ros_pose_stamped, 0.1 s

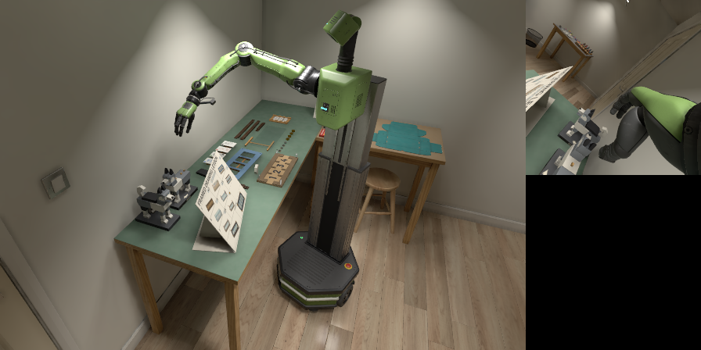R 548 -507 384, 34 -4 -94, 86 41 30, 64, tips 15 7 124, 24 86 125, 6 86 125, -10 40 66. Base. Camera 1303 658 1072, -62 -54 -57, -67 74 2
pose: {position: {x: 0.5477, y: -0.5069, z: 0.3844}, orientation: {x: 0.540, y: 0.823, z: 0.076, w: 0.158}}
gripper: {position: 0.0639}
thumb: {thumb_x: 0.0148, thumb_y: 0.0072, thumb_z: 0.1244}
index: {index_x: 0.0238, index_y: 0.0860, index_z: 0.1254}
middle: {middle_x: 0.0063, middle_y: 0.0861, middle_z: 0.1251}
ring: {ring_x: -0.0100, ring_y: 0.0402, ring_z: 0.0664}
base: {forward: 0.0000, left: 0.0000, turn_left: 0.000}

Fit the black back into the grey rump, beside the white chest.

pose: {position: {x: 0.5385, y: -0.4866, z: 0.3787}, orientation: {x: 0.510, y: 0.854, z: 0.056, w: 0.086}}
gripper: {position: 0.0641}
thumb: {thumb_x: 0.0150, thumb_y: 0.0068, thumb_z: 0.1244}
index: {index_x: 0.0238, index_y: 0.0857, index_z: 0.1254}
middle: {middle_x: 0.0063, middle_y: 0.0858, middle_z: 0.1251}
ring: {ring_x: -0.0099, ring_y: 0.0402, ring_z: 0.0666}
